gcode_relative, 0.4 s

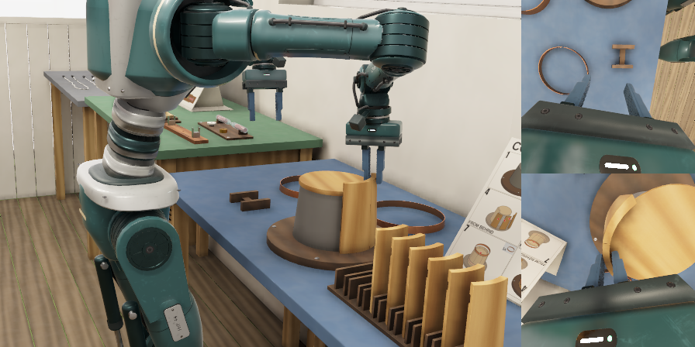R 448 -195 967, 6 -5 -100, -68 73 -8, 15. L 401 219 1023, -4 -25 -97, -98 22 -1, 61. Base. Camera -355 -1211 1330, 45 85 -28, 89 -45 4

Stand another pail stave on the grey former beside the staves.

T1 G91 G1 X-0.1 Y0.1 Z6.9 A0.0 B0.0 C-0.3 S23.0
